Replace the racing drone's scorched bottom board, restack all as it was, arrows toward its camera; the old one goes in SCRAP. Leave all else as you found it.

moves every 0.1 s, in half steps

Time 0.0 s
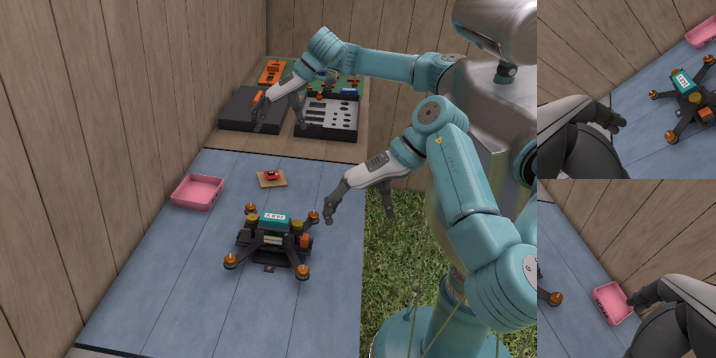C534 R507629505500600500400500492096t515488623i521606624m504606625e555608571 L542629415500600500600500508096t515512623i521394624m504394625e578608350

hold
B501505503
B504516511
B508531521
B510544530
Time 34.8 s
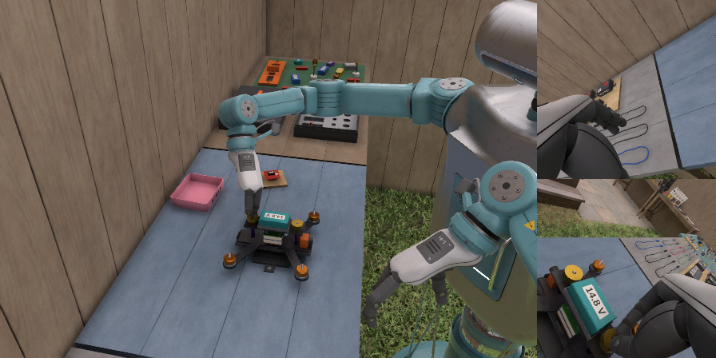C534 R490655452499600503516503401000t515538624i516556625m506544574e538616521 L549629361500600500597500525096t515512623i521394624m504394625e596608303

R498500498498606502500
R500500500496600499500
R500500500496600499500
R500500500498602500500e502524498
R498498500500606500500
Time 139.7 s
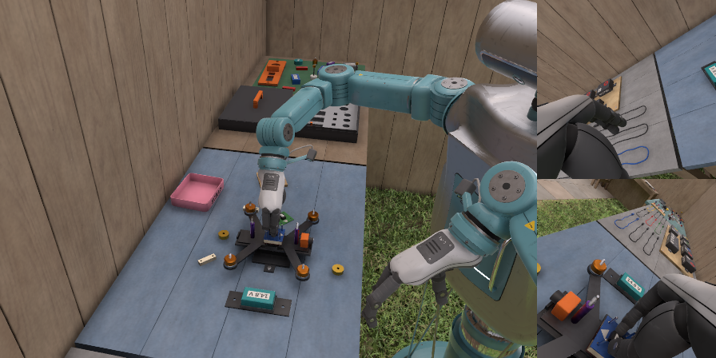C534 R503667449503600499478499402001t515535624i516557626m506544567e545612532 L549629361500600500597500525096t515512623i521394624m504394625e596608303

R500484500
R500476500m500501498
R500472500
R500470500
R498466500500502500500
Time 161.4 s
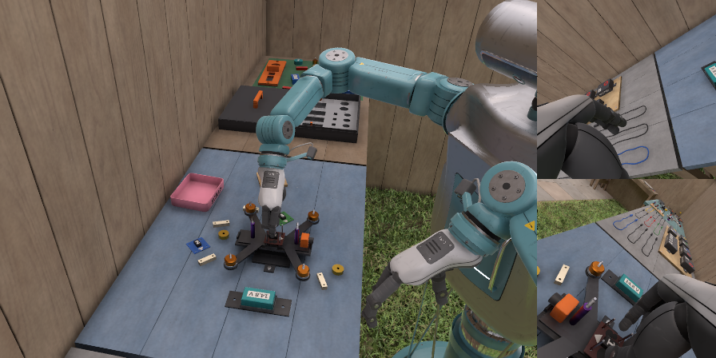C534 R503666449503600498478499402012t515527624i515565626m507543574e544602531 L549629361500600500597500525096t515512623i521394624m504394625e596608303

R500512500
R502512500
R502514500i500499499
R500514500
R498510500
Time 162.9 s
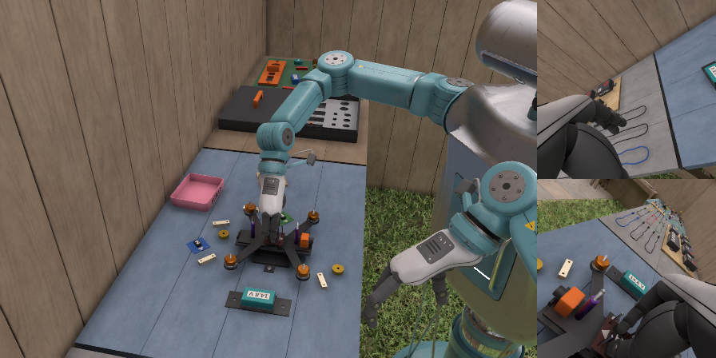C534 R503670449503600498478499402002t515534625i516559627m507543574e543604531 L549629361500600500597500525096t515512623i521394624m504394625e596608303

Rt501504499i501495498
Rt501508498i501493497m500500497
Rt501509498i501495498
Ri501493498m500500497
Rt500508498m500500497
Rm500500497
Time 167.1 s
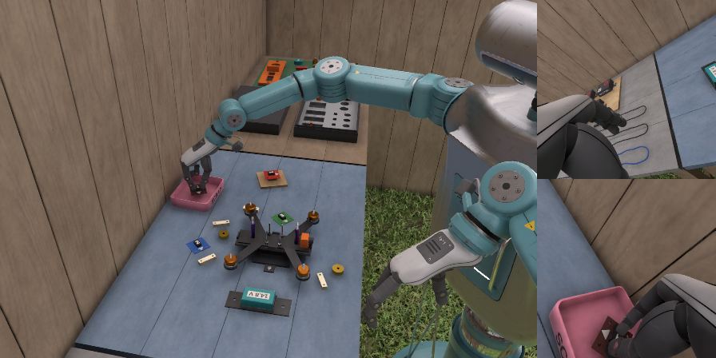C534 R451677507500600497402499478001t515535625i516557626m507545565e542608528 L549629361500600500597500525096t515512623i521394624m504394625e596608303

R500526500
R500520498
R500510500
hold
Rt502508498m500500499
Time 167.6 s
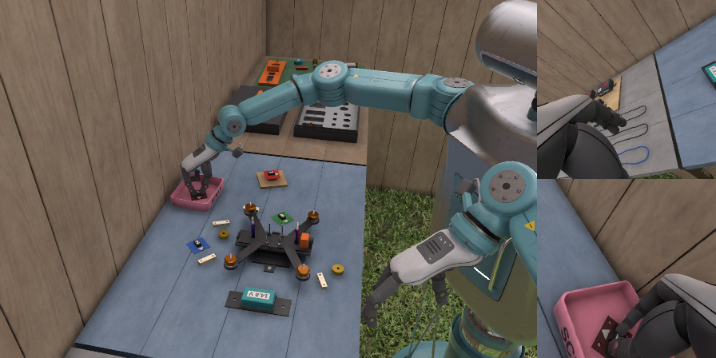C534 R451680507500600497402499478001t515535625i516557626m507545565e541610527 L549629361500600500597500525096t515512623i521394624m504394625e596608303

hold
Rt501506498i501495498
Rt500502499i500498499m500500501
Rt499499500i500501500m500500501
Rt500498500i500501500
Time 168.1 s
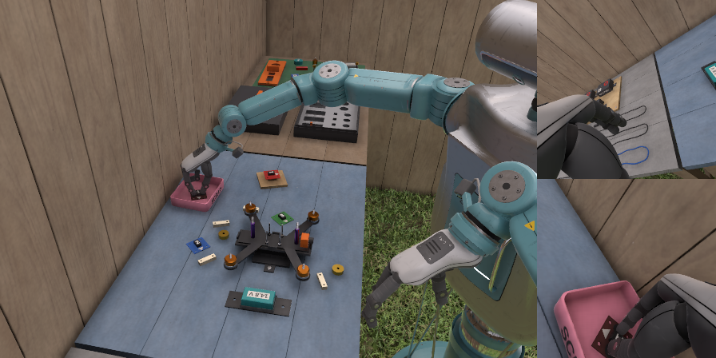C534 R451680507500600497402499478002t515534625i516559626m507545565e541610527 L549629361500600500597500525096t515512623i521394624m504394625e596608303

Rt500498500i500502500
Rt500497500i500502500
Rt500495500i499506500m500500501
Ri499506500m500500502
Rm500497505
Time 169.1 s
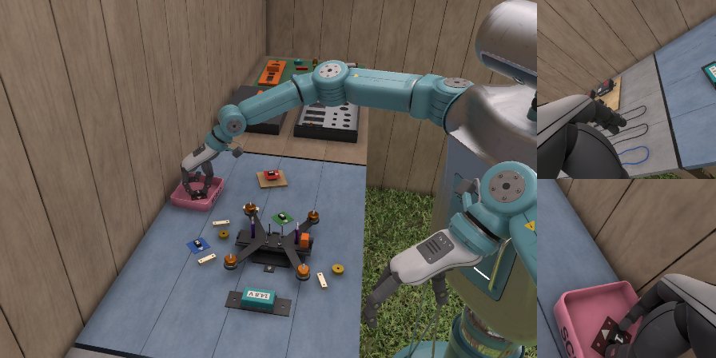C534 R451680507500600497402499478011t515528625i515566626m506542572e541610527 L549629361500600500597500525096t515512623i521394624m504394625e596608303

R502474500500498500500m500501502
R514466504500490500500
R529464510500476500500
R548468519498460500500m500501501
R563474525498446500500
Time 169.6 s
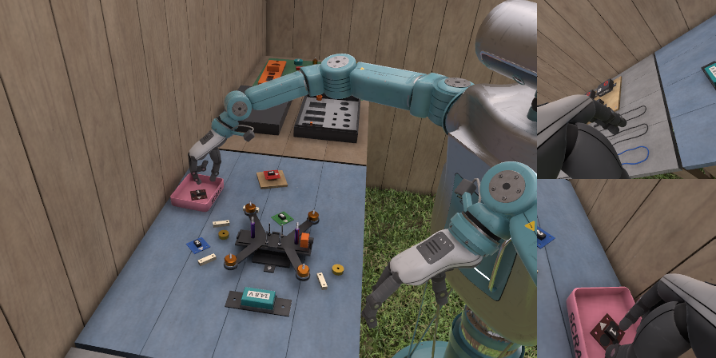C534 R458671510500600497409499458011t515528625i515566626m506543574e546607534 L549629361500600500597500525096t515512623i521394624m504394625e596608303

R573480529500440500500
R577484527500436498500e537498536
R577490527498436498500
R577492527498436498500
R577496529500436498500
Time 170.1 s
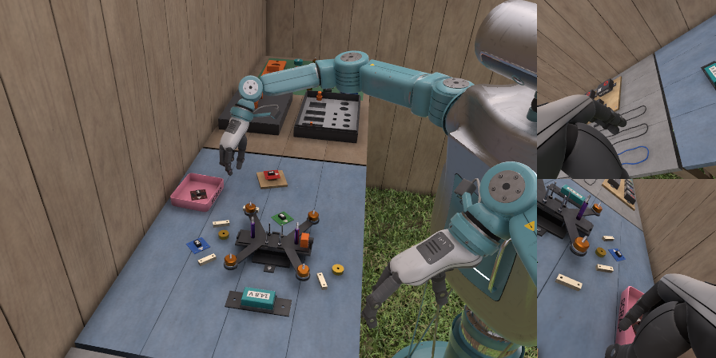C534 R478668517502600498447499415011t515528625i515566626m506544574e556608544 L549629361500600500597500525096t515512623i521394624m504394625e596608303

R577498529500436498500
R577502529498436498500
R577506529498436498500
R571512526500440498500
R563516523500446498500
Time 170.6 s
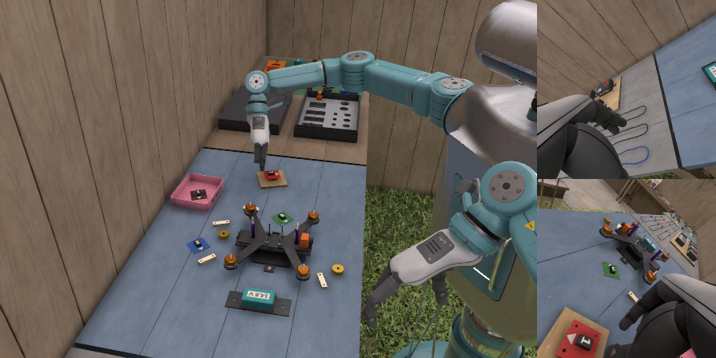C534 R497669525503600499500499400011t515528625i515566626m506544574e561609547 L549629361500600500597500525096t515512623i521394624m504394625e596608303

R546520517500462498500
R527522510500478498500
R512518504
R504512501
hold
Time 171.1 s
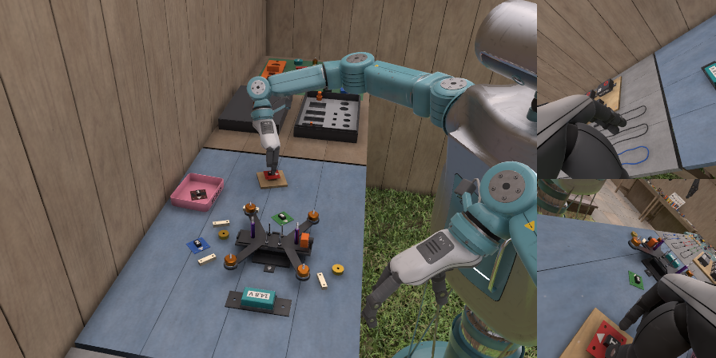C534 R503673527504600499514499401011t515528625i515566626m506544574e562610548 L549629361500600500597500525096t515512623i521394624m504394625e596608303

hold
hold
R498506500502498500500
R498512500e493496495
R500516500
R500514500
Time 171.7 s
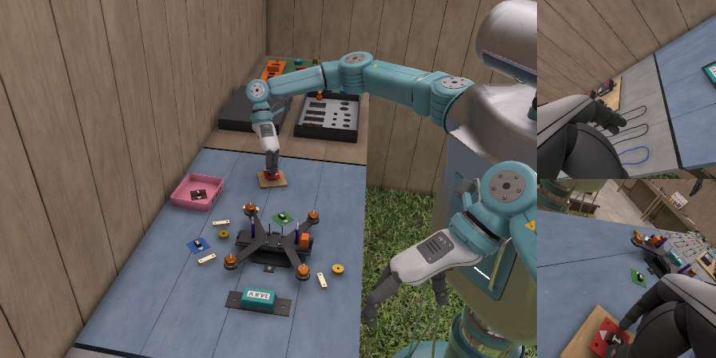C534 R502676527504600500515500401011t515528625i515566626m506544574e561609547 L549629361500600500597500525096t515512623i521394624m504394625e596608303

hold
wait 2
Rt500503500i500496500
Rt500506500i501493500
Ri501492500
Rt500506500i500498499
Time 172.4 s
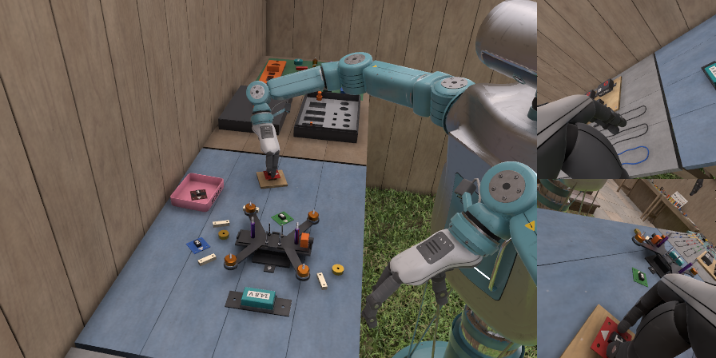C534 R502676527504600500515500401004t515532625i516560626m506544574e560610547 L549629361500600500597500525096t515512623i521394624m504394625e596608303

Rt500505499
Rt500505500
Rt500502499i501493499
Rt501504499i502489498m500500497
hold
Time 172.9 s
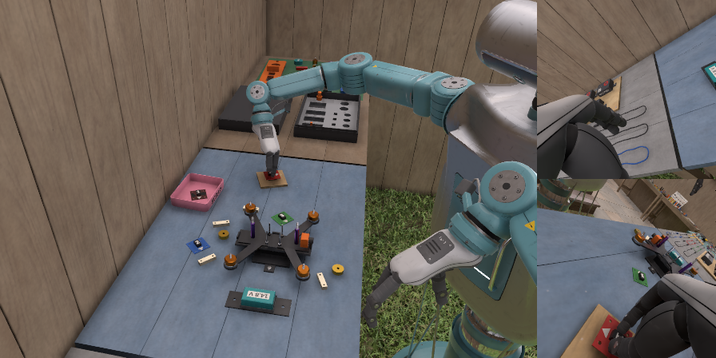C534 R502676527504600500515500401001t515535625i516558626m506544574e560610547 L549629361500600500597500525096t515512623i521394624m504394625e596608303

Rt500507498m500500497
Rm500500497
Rm500500497
Rt501507498m500500497
hold
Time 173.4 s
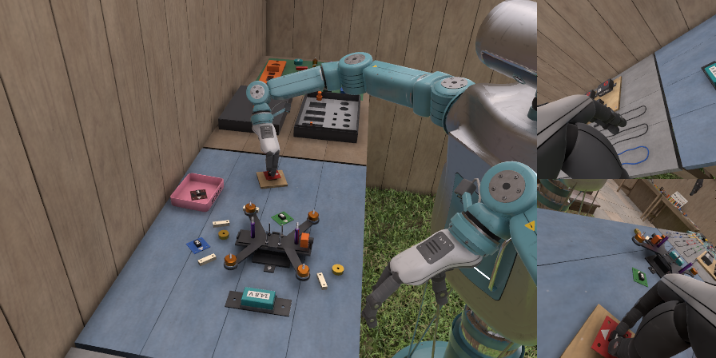C534 R502676527504600500515500401001t515535625i516557626m506544568e560610547 L549629361500600500597500525096t515512623i521394624m504394625e596608303

R500490498m500500497
R499476492
R500466470500504500500
R502462442500508500500m500500498
R499462419500512500500
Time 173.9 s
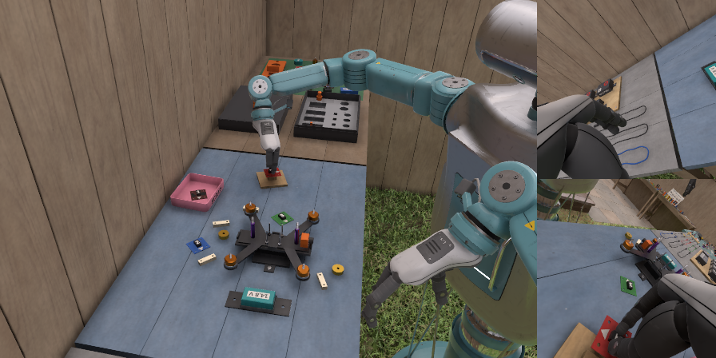C534 R503669518503600500511500401001t515535625i516557626m506544565e562608548 L549629361500600500597500525096t515512623i521394624m504394625e596608303

R500464403498514500500
R501468397498514500500
R501472393500514500500
R501476393500516500500e481490489
R499478393498516500500
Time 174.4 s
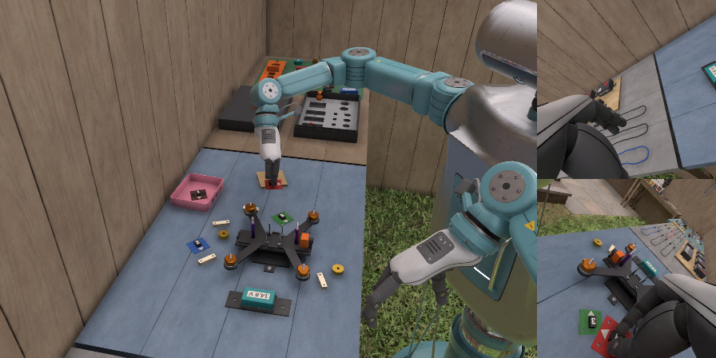C534 R503661490503600500498500400001t515535625i516557626m506544565e561606548 L549629361500600500597500525096t515512623i521394624m504394625e596608303

R501480393498514500500
R501484393498514500500
R501486391500516500500
R499490391500516500500e459490464
R500496399498516500500e456488457
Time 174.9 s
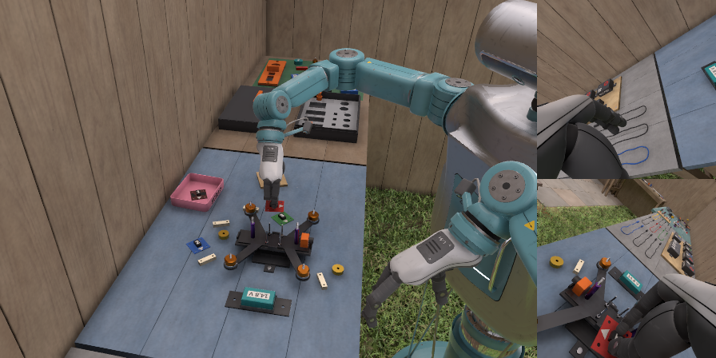C534 R503658461504600500484500401001t515535625i516557626m506544565e551604540 L549629361500600500597500525096t515512623i521394624m504394625e596608303

R501502409498514500500
R501512434
R499520462500506502500
R500518486
hold
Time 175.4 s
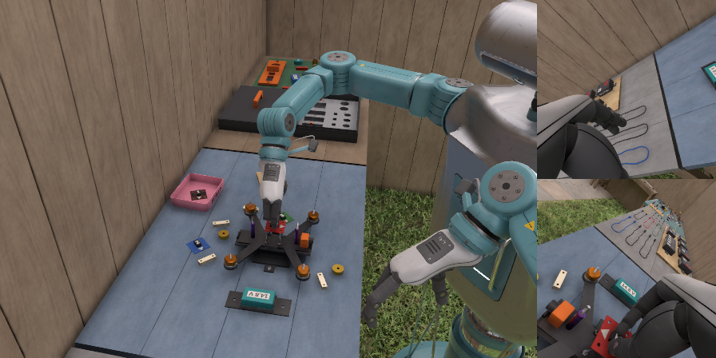C534 R503661449503600499478500403001t515535625i516557626m506544565e544604532 L549629361500600500597500525096t515512623i521394624m504394625e596608303

hold
hold
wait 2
R498500500500502500500t502507498i500494498
R498500500500504500500
hold
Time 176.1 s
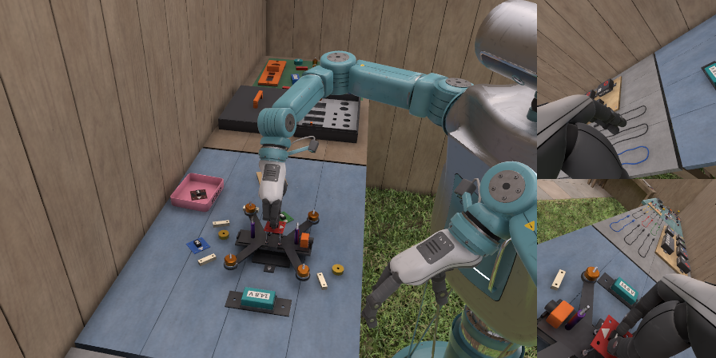C534 R503661449503600499476500403001t516535625i516557625m506544565e545604532 L549629361500600500597500525096t515512623i521394624m504394625e596608303

R500500500500502500500
R500500500500502500500
R498502502500504500500
hold
R500500500500502500500
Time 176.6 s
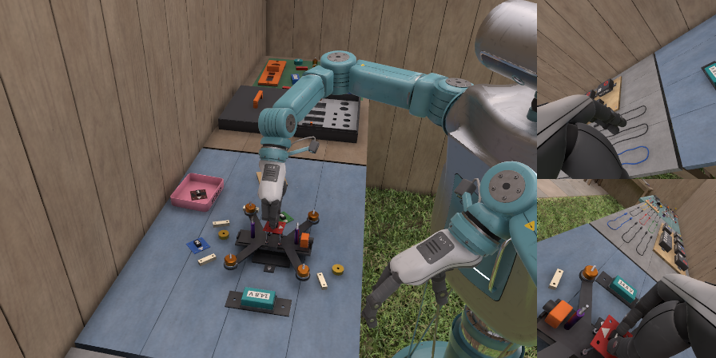C534 R503661449503600499474500403001t516535625i516557625m506544565e545604533 L549629361500600500597500525096t515512623i521394624m504394625e596608303

R500502500500502500500
R500506500
R500510500
R500510500
R500500500
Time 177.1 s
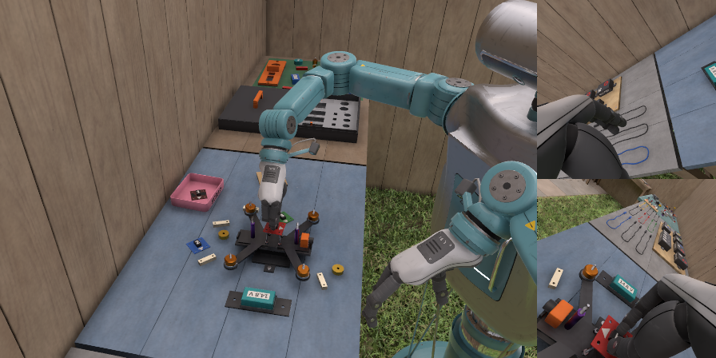C534 R503662449503600498473499404001t516535625i516557625m506544565e545605533 L549629361500600500597500525096t515512623i521394624m504394625e596608303

hold
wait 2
Rt500507498
hold
hold
R500498500
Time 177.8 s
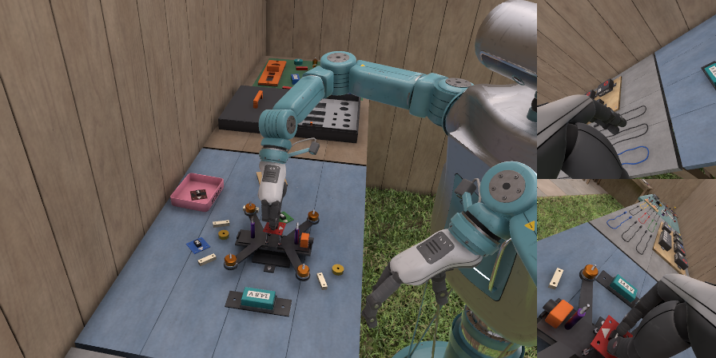C534 R503662449503600499473500404001t516535625i516557625m506544565e545605533 L549629361500600500597500525096t515512623i521394624m504394625e596608303

R500494500
R500494500
hold
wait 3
R500500500500498500500
hold
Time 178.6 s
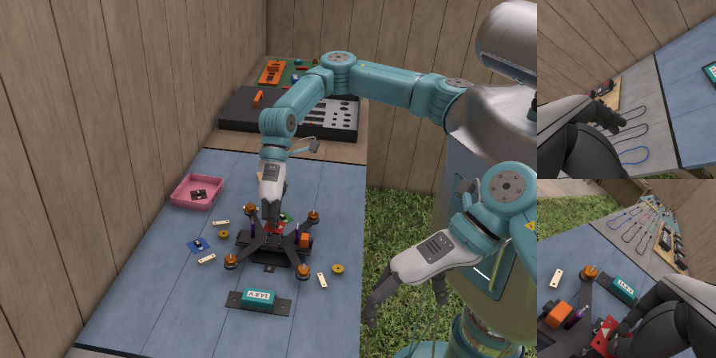C534 R503661449503600499474499403001t516535625i516557625m506544565e545604533 L549629361500600500597500525096t515512623i521394624m504394625e596608303

R500500500500498500500
R500500500500496500500
hold
R500500500500498500500
R500500500500498500500t499507497
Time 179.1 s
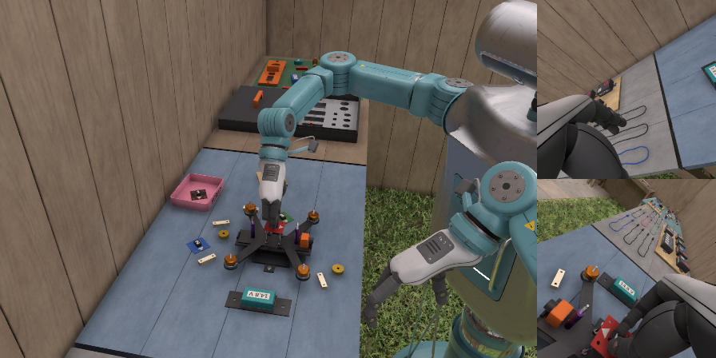C534 R503661449503600499476499403001t516535625i516557625m506544565e545604533 L549629361500600500597500525096t515512623i521394624m504394625e596608303

R500500500500496500500
hold
R500500500500498500500
R500500500500498500500
R500500500500496500500
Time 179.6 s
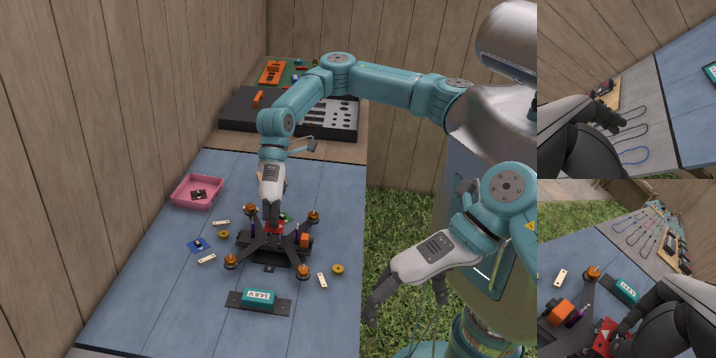C534 R503661449503600499479499402001t515535624i516557625m506544565e544605532 L549629361500600500597500525096t515512623i521394624m504394625e596608303

hold
R500504500
R500508500
R500512500
R500512500
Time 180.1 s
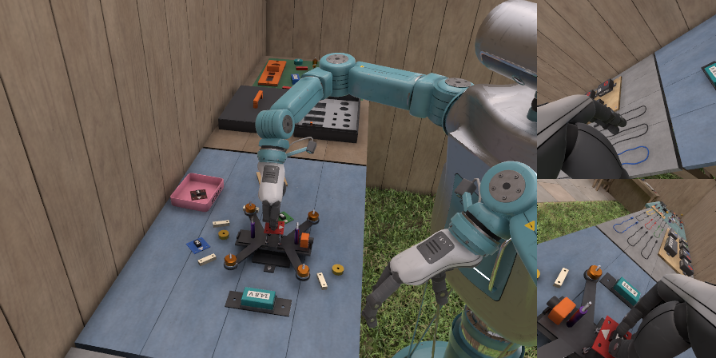C534 R503662449503600499480499402001t515535624i516557625m506544565e544605532 L549629361500600500597500525096t515512623i521394624m504394625e596608303

R500500500
hold
Rt502507498
hold
hold
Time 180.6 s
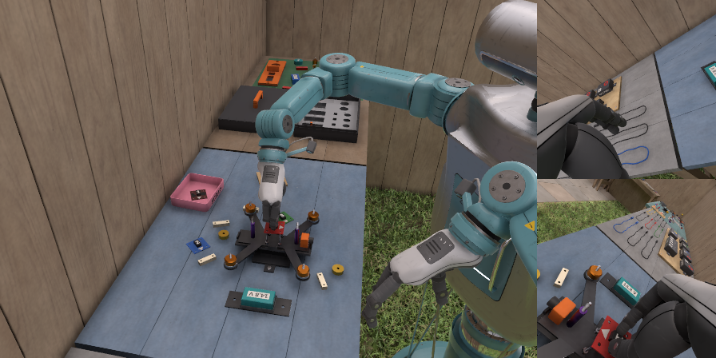C534 R503662449503600499480500402001t515535624i516557625m506544565e544605532 L549629361500600500597500525096t515512623i521394624m504394625e596608303

hold
R500496500
R500492500
hold
hold
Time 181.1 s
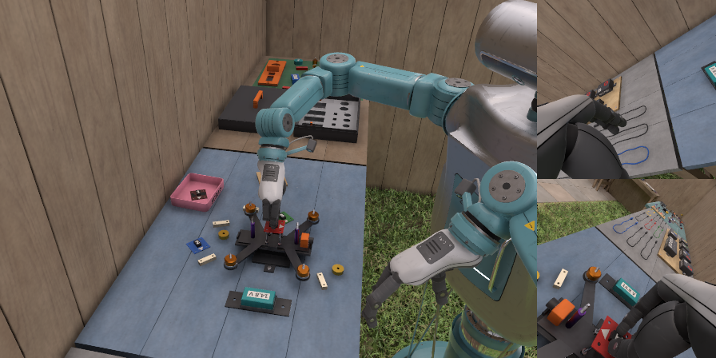C534 R503661449503600499480499402001t515535624i516557625m506544565e544605532 L549629361500600500597500525096t515512623i521394624m504394625e596608303

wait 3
R502500500500502500500
R502500498500504500500
R500500498500504500500
hold
R500504500500502500500
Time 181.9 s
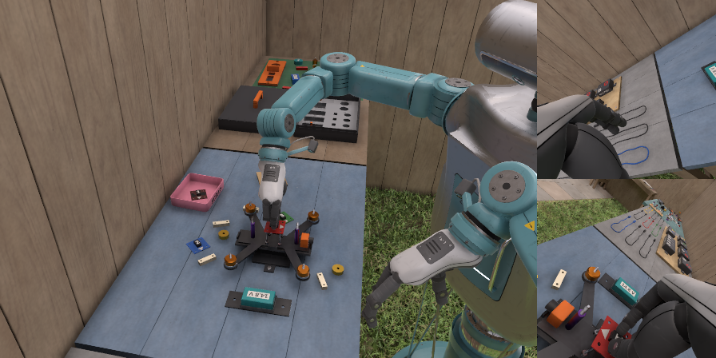C534 R503661449503600499478500403001t515535624i516557625m506544565e544605532 L549629361500600500597500525096t515512623i521394624m504394625e596608303

R500508500
R500510500
R500510500
R500512500
R500512500
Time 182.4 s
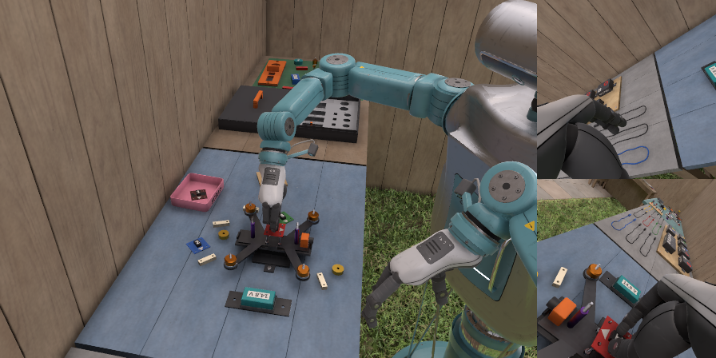C534 R503664449503600499477500403001t515535624i516557625m506544565e544606532 L549629361500600500597500525096t515512623i521394624m504394625e596608303

R500512500
R500510500
R500510500
R500510500
R500512500
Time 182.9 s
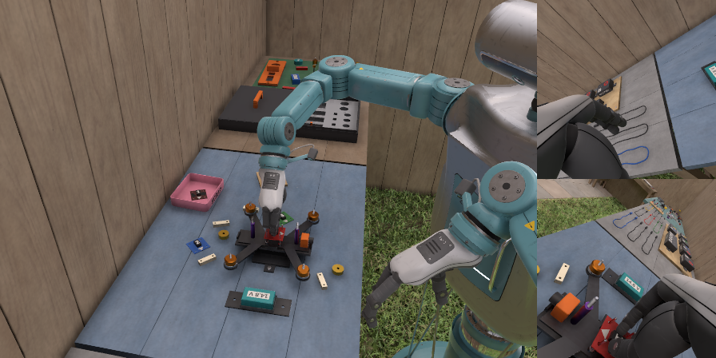C534 R503667449503600499477500403001t515535624i516557625m506544565e544607532 L549629361500600500597500525096t515512623i521394624m504394625e596608303

R500512500
R500510500
R500510500
R502510500
R502512500
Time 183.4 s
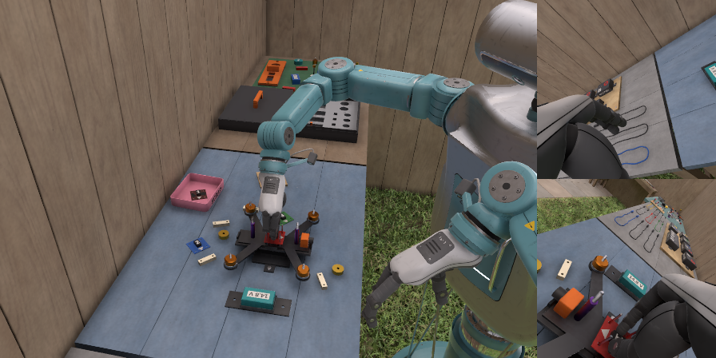C534 R503669449503600499477500403001t515535624i516557625m506544565e544608532 L549629361500600500597500525096t515512623i521394624m504394625e596608303

R500508500
hold
R500500500
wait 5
Rt500504499i501496499
Rt500501500i500499500
Rt500499500i500501500
Rt500498500i500502500
R500500500t500498500i500502500
Rt500497500i499503500
Rt500493500i499510500m500500502
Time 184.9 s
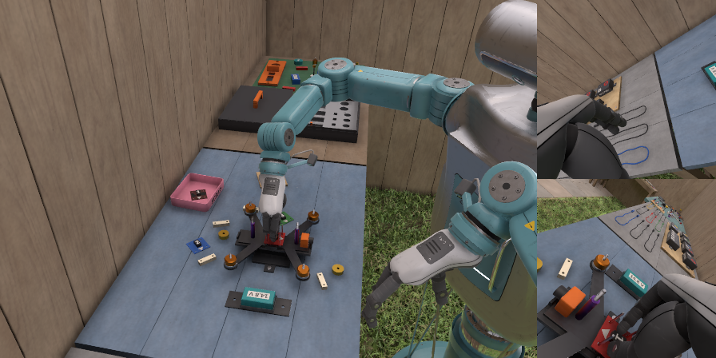C534 R503670449503600499477500403005t515532624i516560626m506544565e544609532 L549629361500600500597500525096t515512623i521394624m504394625e596608303

Rt500487500i499514500m500499505
Rt500483500i500517500m500500504
Rt500488500m500500502
Rm500500505
Rm500500505
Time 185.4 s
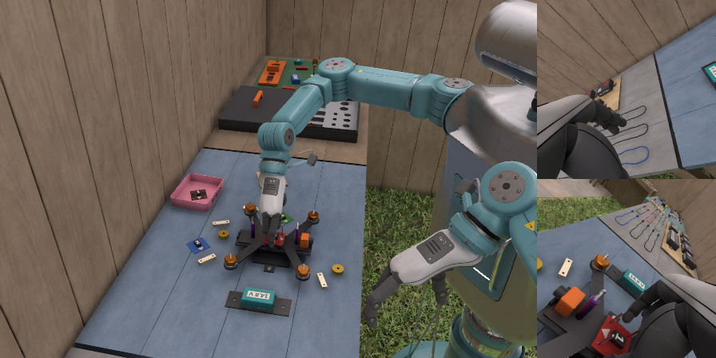C534 R503670449503600499477500403031t515515624i515578626m506544569e544609532 L549629361500600500597500525096t515512623i521394624m504394625e596608303

hold
Rm500500502
R500494500
R500480500
R505462497
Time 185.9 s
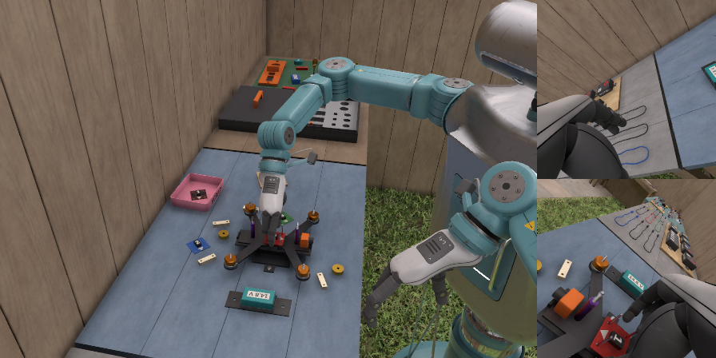C534 R503668449503600499477500403032t515514624i515579626m506543574e544608532 L549629361500600500597500525096t515512623i521394624m504394625e596608303

R512442490500496502500
R523434477501488506500
R542444462503480510500
R558460450502474514500
R565482443502472516500e485484480
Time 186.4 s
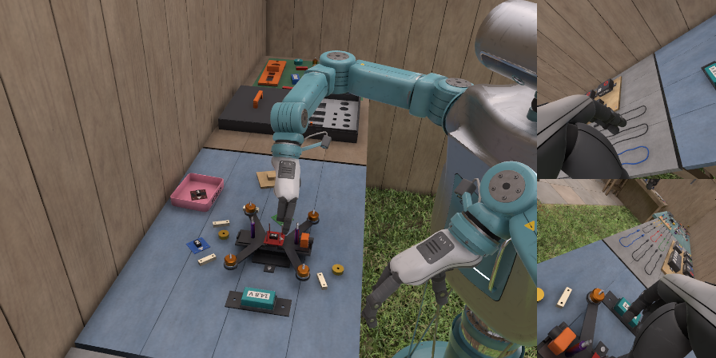C534 R511654441496600500490499401032t515514624i515579626m506543574e543603531 L549629361500600500597500525096t515512623i521394624m504394625e596608303

R567506441500470516500e483492477
R567532441500470516500
R562554448498472514500
R548574458498478512500
R533582470499484508500
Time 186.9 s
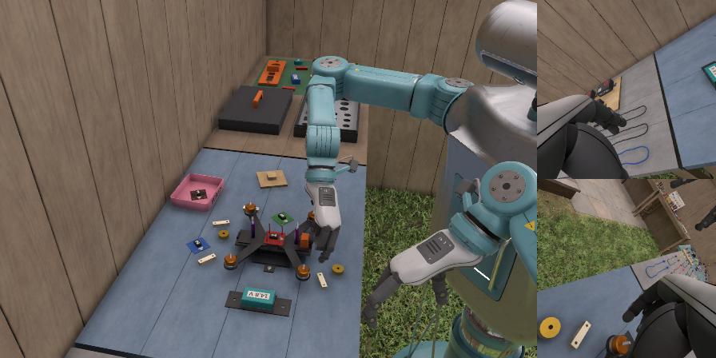C534 R527664427482598497515499401032t515514624i515579626m506543574e538606523 L549629361500600500597500525096t515512623i521394624m504394625e596608303

R521576483497492504500
R509560493498496502500
R502540498e499516494
R500524500e499504496
hold
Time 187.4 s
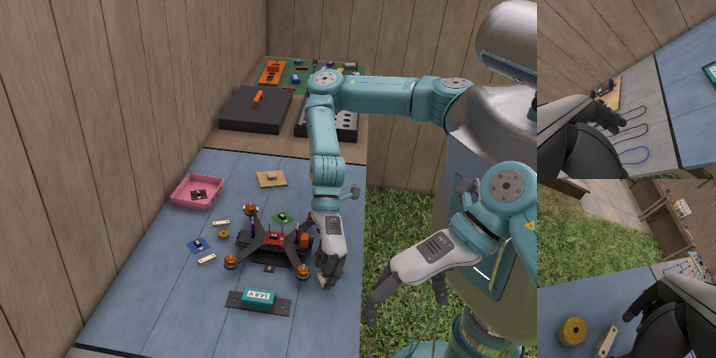C534 R530678425480598495519499402032t515514624i515579626m506543574e537613520 L549629361500600500597500525096t515512623i521394624m504394625e596608303

hold
hold
R500508500
R498514502502500502500
R498518502
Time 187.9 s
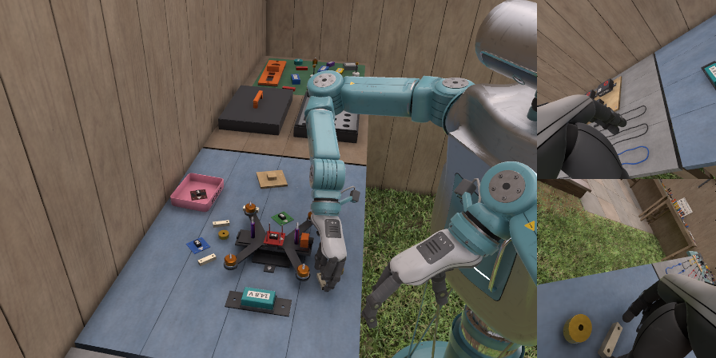C534 R529680425479598496519500402032t515514624i515579626m506543574e537614520 L549629361500600500597500525096t515512623i521394624m504394625e596608303

R500514500
R500508500
R500504500
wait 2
Rt500503500i500497500
Rt500505500i500495500
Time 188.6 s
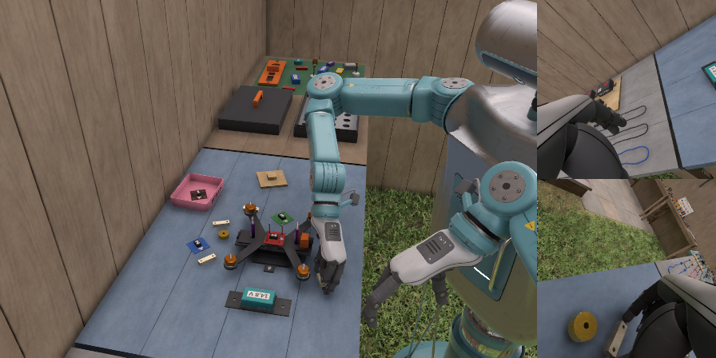C534 R529682425479598496519500402031t515515624i515579626m506543574e537615519 L549629361500600500597500525096t515512623i521394624m504394625e596608303

Rt500505500i500495500
Rt500504500i500494500
Rt500504500i500494500
Rt500499500i500498500
Rt500504500i500495499m500500499
Rt501506499i501494498m500500497
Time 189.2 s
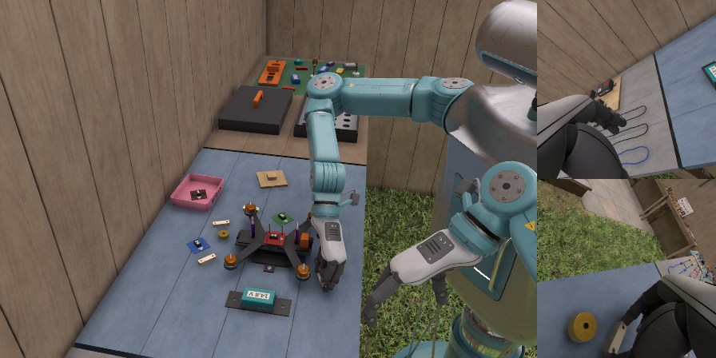C534 R530682425479598496519500402025t515518624i515573626m507543574e537615519 L549629361500600500597500525096t515512623i521394624m504394625e596608303

hold
Rt501508499i501493499m500500497
Rt500508499m500500497
Rm500500497
Rt500507499m500500497
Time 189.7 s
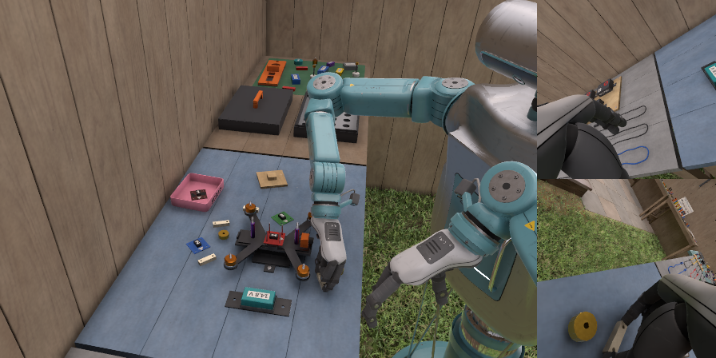C534 R529682425479598496519500402023t515519624i515572625m507544569e537615519 L549629361500600500597500525096t515512623i521394624m504394625e596608303

R500498500
R500484500m500500497
R498468502500504500500
R493446505500514500500
R489430508500526500500m500501499
